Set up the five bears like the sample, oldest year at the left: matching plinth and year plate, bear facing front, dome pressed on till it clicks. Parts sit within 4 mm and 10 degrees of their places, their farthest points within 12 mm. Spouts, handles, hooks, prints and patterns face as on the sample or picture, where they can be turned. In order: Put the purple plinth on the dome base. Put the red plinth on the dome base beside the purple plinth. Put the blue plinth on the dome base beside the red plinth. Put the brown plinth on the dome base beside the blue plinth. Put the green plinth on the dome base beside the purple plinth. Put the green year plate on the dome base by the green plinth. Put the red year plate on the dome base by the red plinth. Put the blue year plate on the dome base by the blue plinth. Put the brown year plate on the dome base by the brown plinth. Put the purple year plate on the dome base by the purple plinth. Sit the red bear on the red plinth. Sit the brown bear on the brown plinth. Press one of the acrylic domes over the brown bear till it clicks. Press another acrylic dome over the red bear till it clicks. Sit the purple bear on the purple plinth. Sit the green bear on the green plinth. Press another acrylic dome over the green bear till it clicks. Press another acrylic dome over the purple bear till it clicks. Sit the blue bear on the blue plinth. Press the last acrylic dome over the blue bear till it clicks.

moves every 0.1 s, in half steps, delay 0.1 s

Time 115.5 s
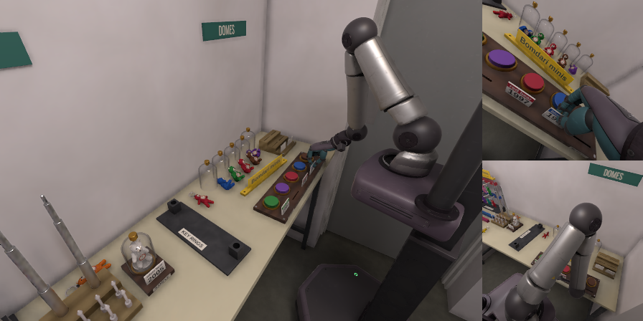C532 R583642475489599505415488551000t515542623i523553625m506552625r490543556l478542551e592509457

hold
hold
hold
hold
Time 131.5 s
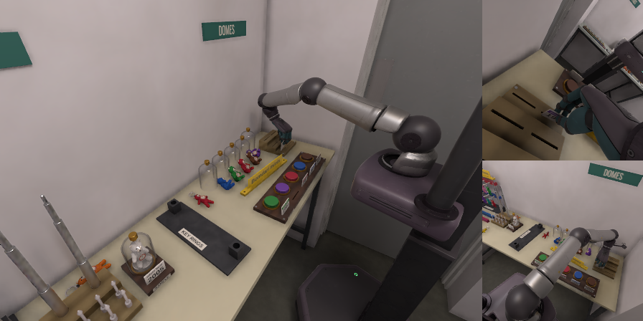C532 R556638528500600501585501448000t515542624i526552624m506554625r490540563l479539557e567555466

R468444484500456500500i493476487
R466454482500450500500t509545467i493475486r500500497l500500498
R465464480500448500500r500501497l500500498
R466470482500448500500
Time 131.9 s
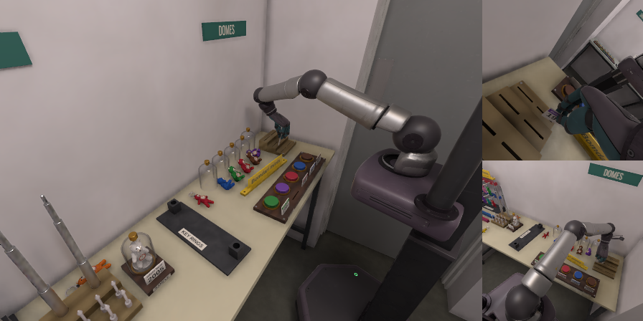C532 R551629526499600501595501469000t515542623i524553625m507553625r490540560l479540554e564547460

R467474480500448500500
R469476480500448500500r500501498l500501499
R471478477500446500500
R471482475500446502500
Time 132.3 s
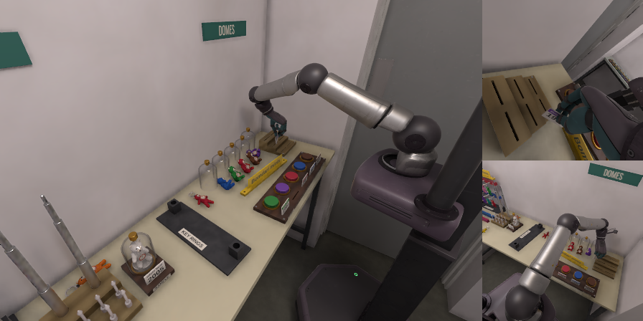C532 R546625523499600500600501498000t515542623i524553625m507554625r490541558l479540552e560540451

R472484473500446502500r499501499l500501499
R474486473500448502500
R478488470500448500500
R480490469500448500500
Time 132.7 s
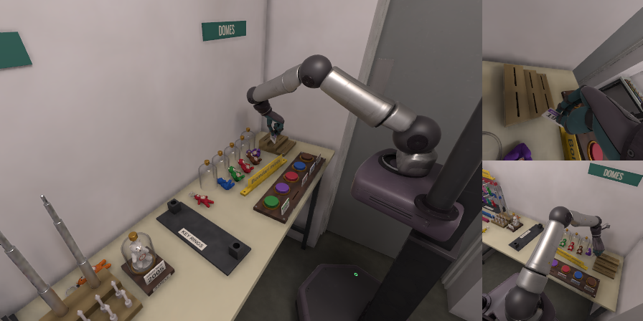C532 R541623519498600500596502527000t515542623i524553625m507554625r490542556l478541551e559533443

R481490465500448500500
R483490465500448500500
R486492460500446500500
R490494459500446500500
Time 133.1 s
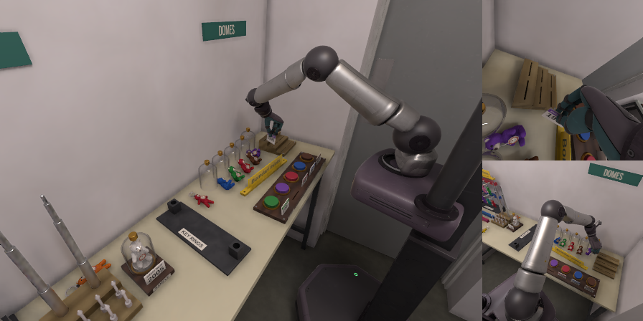C532 R537622513499600499585502553000t515542623i524553625m507554625r490542556l478541551e559525434

R493494454500446502500
R495496452500448502500
R496496450500448500500
R500498447500448500500
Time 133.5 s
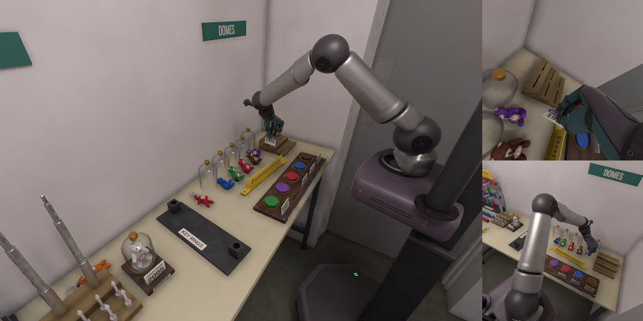C532 R536621505498600499563502578000t515542623i524553625m507554625r490542556l478541551e563516424

R501498445498448500500t508545468r500501499
R505500442498448500500
R508500439498448500500
R512500436500448500500
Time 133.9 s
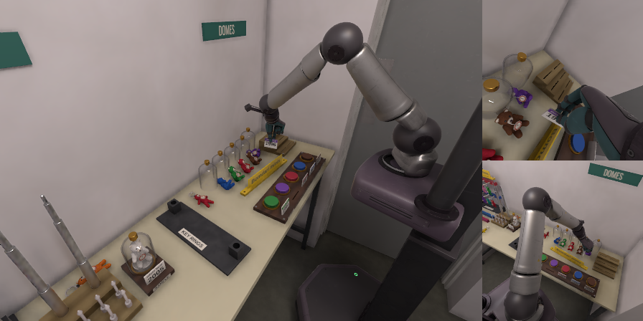C532 R535621498499600498541502591000t515542623i524553625m507553625r490543556l478542551e566511419

R513502432500448500500
R515502430500448500500e538464466
R518504429498448500500e536466466
R520506427498448500500e536470464
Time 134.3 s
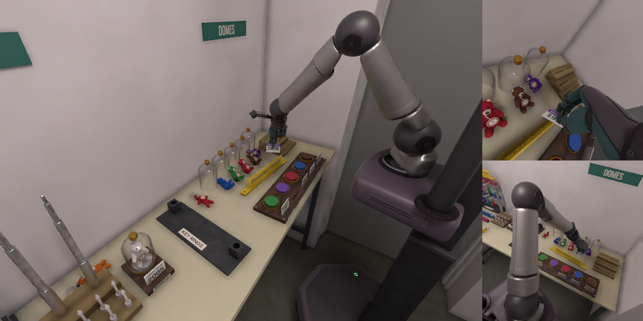C532 R537622487500600498513502599000t515542623i524553625m507553625r490543556l478542551e571505413

R524506424498448500500e530474455
R525508420498448500500
R528510417498448500500
R530512416498448500500
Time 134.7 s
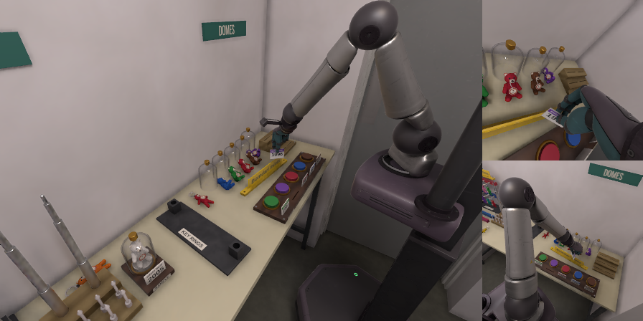C532 R540623475501600497485503599000t515542623i524553625m507553625r490543556l478542551e576500406

R532512414500446498500
R532514414500446498500
R533518412500448498500
R535520409498448500500
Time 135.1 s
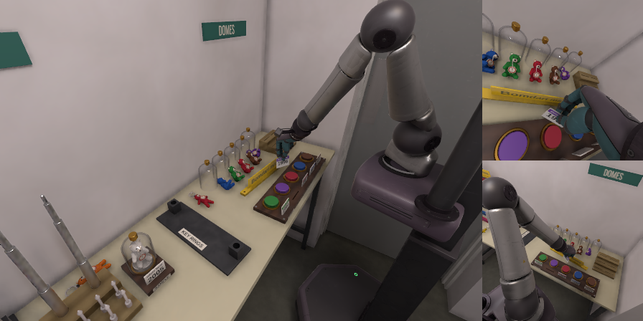C532 R545625461503600497457504590000t515542623i524553625m507553625r490543556l478542551e578500394

R537524409498448500500e487544396
R539526409498448500500
R539534409500448500500
R537544411500450500500
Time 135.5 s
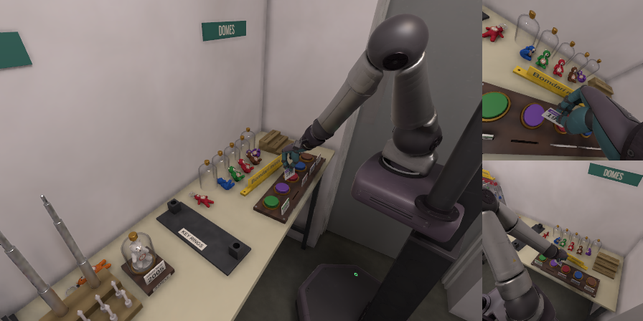C532 R550629447504600497433505574000t515542623i524553625m507553625r490543556l478542551e576506378

R532550424500456500500
R524552446498468500500e460584443
R516544468e464568462
R509528486498492500500t508544469m497473481
